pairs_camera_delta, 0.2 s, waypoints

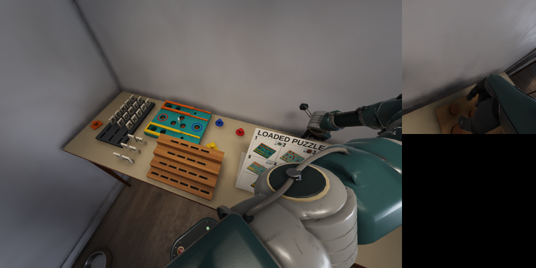R 557 15 755, -1 50 87, 96 -24 16, 21, tips 15 22 125, 15 72 126, 6 43 74, -10 40 66, -21 39 59. Base. Head -34 54. Camera 691, 0 -58 -82

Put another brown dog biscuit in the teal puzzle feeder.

position x=-3 y=+4 z=+21 rotation rx=-0.1 ry=-0.1 rz=+0.0 thumb thumb_x=+0 thumb_y=+0 thumb_z=+0 index index_x=+0 index_y=+0 index_z=+0 middle middle_x=+0 middle_y=+0 middle_z=+0 ring ring_x=+0 ring_y=+1 ring_z=-1 little little_x=-1 little_y=+0 little_z=+0 | base forward=+0 left=+0 turn_left=+0.0 | head pan=+0.1 tilt=+0.0
